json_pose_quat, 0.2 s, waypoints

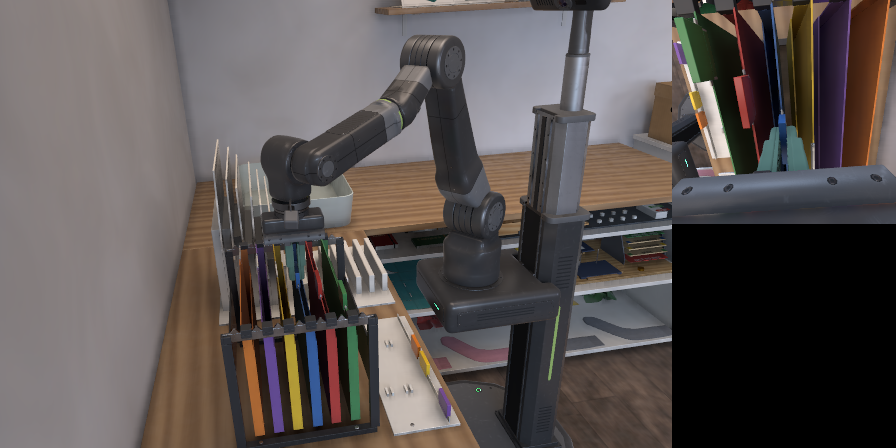R 532 272 274, 1 1 -100, 100 0 1, 7. Base. Camera 592 1194 766, -14 -91 -40, -98 17 -5
{"arm": {"position": [0.532, 0.272, 0.274], "rotation": [0.001, 0.708, 0.706, 0.005], "gripper": 0.007}, "base": [0.000, 0.000, 0.000]}

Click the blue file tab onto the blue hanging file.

{"arm": {"position": [0.531, 0.271, 0.268], "rotation": [0.000, 0.708, 0.706, 0.000], "gripper": 0.000}}
